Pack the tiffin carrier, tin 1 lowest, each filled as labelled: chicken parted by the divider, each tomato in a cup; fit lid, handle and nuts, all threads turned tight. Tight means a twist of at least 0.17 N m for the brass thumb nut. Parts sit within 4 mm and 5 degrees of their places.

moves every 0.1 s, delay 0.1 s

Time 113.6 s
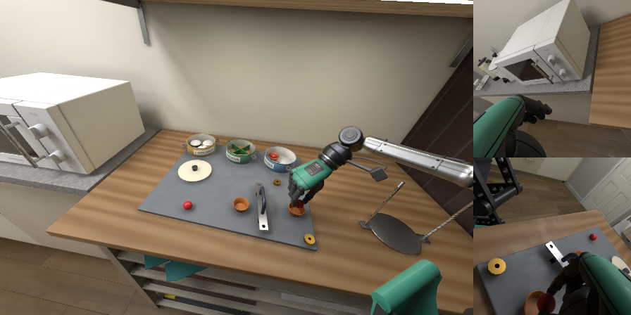C537 R555598332500600501405500468011t515528624i515564626m506544569r490541561l479540556e622541273 L393538278501600499553499415096t515512623i521394624m504394625r487393622l472396602e380533188

R500514502499501499500
R500516502
R500512501
hold
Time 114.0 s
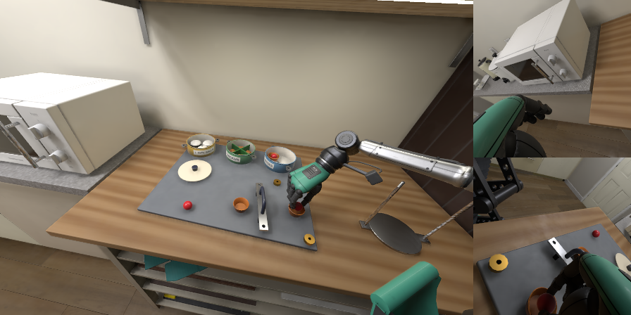C537 R555602332501600501405501469011t515528624i515564626m506544569r490541561l479540556e621540275 L393538278501600499553499415096t515512623i521394624m504394625r487393622l472396602e380533188

R500502499
hold
hold
Rt501503499i500496499
Rt500501500i500499500
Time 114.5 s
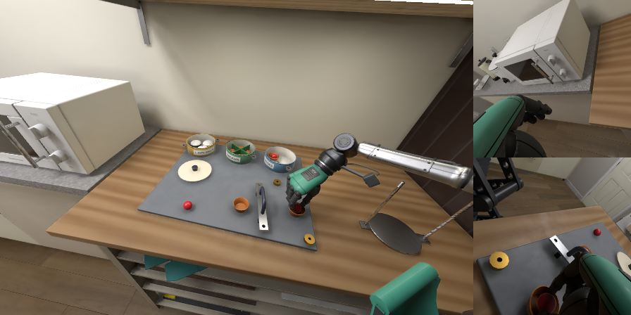C537 R555604332501600501405501469010t515529624i515564626m506544569r490541561l479540556e621540275 L393538278501600499553499415096t515512623i521394624m504394625r487393622l472396602e380533188

Rt500499500i500501500
Rt500499500i500502500
Rt500497500i500503500
hold
hold
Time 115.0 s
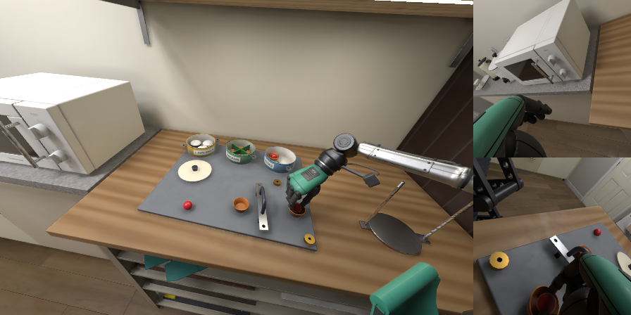C537 R555604332501600501405501469011t515528624i515564625m506544569r490541561l479540556e621540275 L393538278501600499553499415096t515512623i521394624m504394625r487393622l472396602e380533188

R501496500i499503500
R501491500t500497501i499504501
R500491500t500497500
Rt501500500i500501500m500500502r500500502l500499501
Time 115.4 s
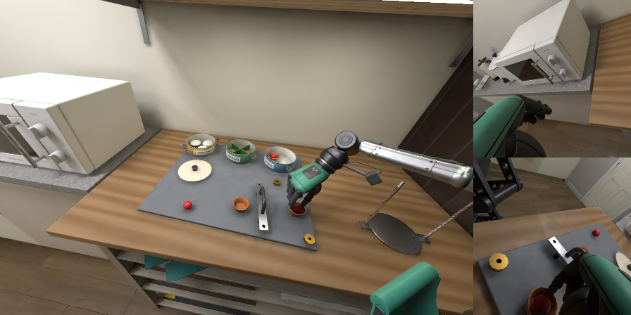C537 R556602332501600501405501469015t514525624i515568626m506544569r490541561l479540556e621540274 L393538278501600499553499415096t515512623i521394624m504394625r487393622l472396602e380533188

Rt500501500l500500502
Ri500499499m500500502l500500502
Rt500501500m500500502r500500502l500500502
Rt500497500i500503500m500500502r500500502
Rt500491500i500509500m500500502
